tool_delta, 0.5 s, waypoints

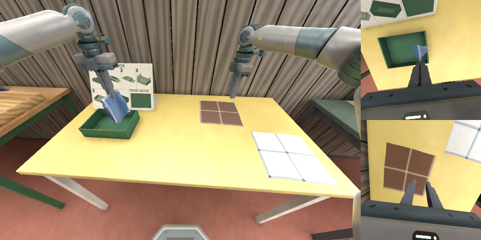R 275 325 575, 0 100 0, -1 0 -100, 31. L -307 276 476, 1 100 0, 100 -1 -6, 3. Base. Head 0 41. Camera 507, 0 67 75, 100 0 0

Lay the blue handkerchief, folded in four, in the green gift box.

R502502499500500500500 L498502498500500500501 B518516500 E499500
